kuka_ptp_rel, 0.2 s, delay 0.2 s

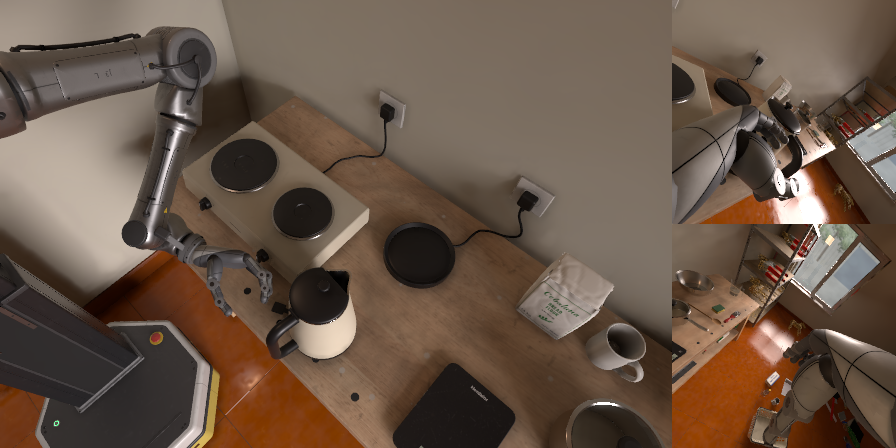R joints 113 34 -71 68 -100 87 -122, 672 56 1481, 0 0 -100, 100 0 0, 104, tips 9 -10 133, 25 112 135, 7 113 135, -11 113 131. L joints -7 76 -64 129 119 77 29, 374 418 997, 90 -40 -20, -39 -92 9, 56, tips 13 -16 134, 25 -88 135, 6 -89 135, -11 -89 131. Torso joints 927. Camera 723 327 1790, -37 37 -85, 73 69 -1

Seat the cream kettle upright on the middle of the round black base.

R: PTP_REL {A1 0.03, A2 -0.01, A3 0.00, A4 0.05, A5 0.00, A6 0.02, A7 0.06}
L: PTP_REL {A1 1.52, A2 -5.16, A3 1.54, A4 -3.69, A5 2.73, A6 2.65, A7 -2.98}
L: GRIP(59.0)
L: SET_index({index_x -0.8, index_y 0.5, index_z 0.0})
